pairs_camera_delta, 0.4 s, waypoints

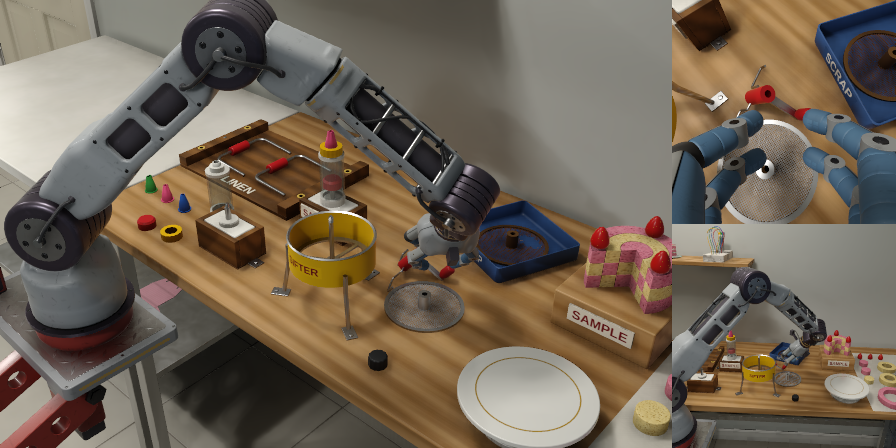R 171 48 1324, -2 33 95, 100 -6 4, 32, tips 18 -24 147, 18 24 147, -18 24 147, -18 -24 146. Camera 853, -2 -84 -54

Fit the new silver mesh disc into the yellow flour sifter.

position x=-20 y=+48 z=+15 rotation rx=-0.2 ry=-6.5 rz=-3.9 grip=-1 thumb thumb_x=+0 thumb_y=+1 thumb_z=+0 index index_x=+0 index_y=-1 index_z=+0 middle middle_x=+0 middle_y=-1 middle_z=+0 ring ring_x=+0 ring_y=+0 ring_z=+0
